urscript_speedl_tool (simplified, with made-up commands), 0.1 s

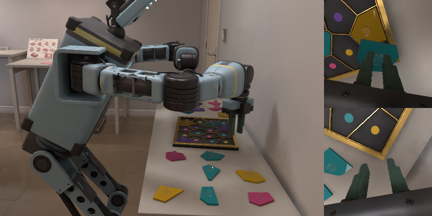R 275 396 1036, 1 100 1, 84 -1 54, 31. L 116 394 1322, -1 100 1, -77 -1 63, 17. Base. Camera 472, 1 29 96, 100 -2 0

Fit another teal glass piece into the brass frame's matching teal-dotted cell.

right: speedl(in_tool([-0.157, -0.112, -0.006, 0.00, 0.00, -0.41]), a=5)
right: rq_move(183)
left: speedl(in_tool([0.117, -0.113, -0.008, 0.00, -0.02, -1.14]), a=5)
left: rq_move(255)
set_base([0.000, 0.000, 0.00])
